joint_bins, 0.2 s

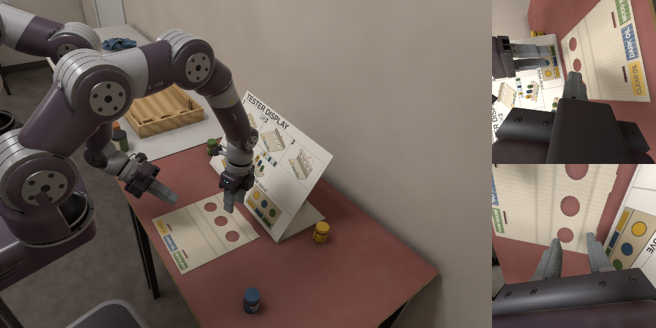R joints 4 48 27 78 0 31 77, 476 -218 900, -8 1 -100, 99 15 -7, 40. L joints -36 33 65 91 -17 -64 -91, 351 -100 916, 47 -68 -57, -36 44 -82, 0. Torso joints 816. Base. Camera -4 -692 1586, 58 53 -63, 70 -71 5

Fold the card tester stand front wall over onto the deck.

124 149 122 108 129 133 160 108 122 143 124 118 132 134 157 0 128 128 128 128
